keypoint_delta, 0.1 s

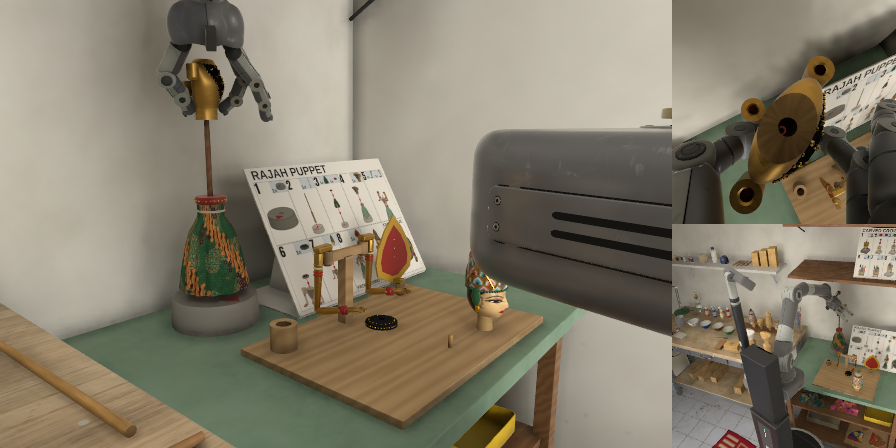R -216 -37 883, -16 84 51, 94 -3 33, 36, tips 0 -31 176, 30 103 174, 0 29 177, -30 95 176. Base. Camera 347, 0 19 98, 100 0 0

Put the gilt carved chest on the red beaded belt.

R500515500513500505486501495t500519494i500505496m500472490r500500500
